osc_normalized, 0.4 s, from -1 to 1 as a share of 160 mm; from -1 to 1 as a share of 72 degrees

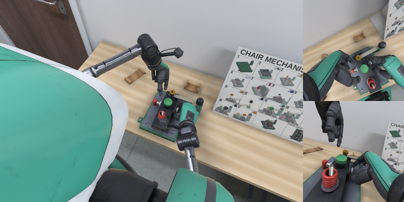R 475 -72 869, 38 44 -81, 92 -10 37, 10, tips 13 30 124, 15 65 125, 7 45 63, -10 43 56, -22 42 51. L 491 6 955, -48 -26 -84, -87 0 50, 28, tips 15 -17 124, 15 -77 125, 6 -43 74, -10 -40 66, -21 -39 60. Base. Camera 9 -166 1664, 49 23 -84, 41 -91 -1

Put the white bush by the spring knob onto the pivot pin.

[0.000, 0.000, 0.000, 0.000, 0.000, 0.000, 0.61, 0.005, -0.037, 0.004, 0.000, 0.022, 0.003, 0.000, -0.001, 0.042, 0.001, -0.016, 0.050, 0.004, -0.016, 0.042, 0.000, 0.000, 0.000, 0.000, 0.000, 0.000, 0.41, 0.000, 0.000, 0.000, 0.000, 0.000, 0.000, 0.000, 0.000, 0.000, 0.000, 0.000, 0.000, 0.000, 0.000, 0.000, 0.000, 0.000, 0.000]
